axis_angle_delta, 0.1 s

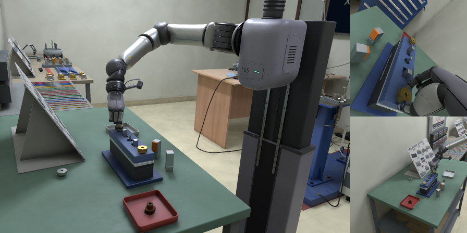R 463 -249 104, 0 0 -100, 51 86 0, 9, tips 7 26 104, 14 57 105, 6 37 54, -8 34 49. Base. Camera 886 547 436, -61 -73 -31, -78 63 5

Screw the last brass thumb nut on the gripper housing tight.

position: 0.0 -0.1 0.1; rotation: -0.55 -0.21 -0.80 0.2; gripper: 0.0; thumb: -0.1 -0.1 0.0; index: 0.0 0.1 0.0; middle: 0.0 0.0 0.1; ring: 0.0 0.0 0.0
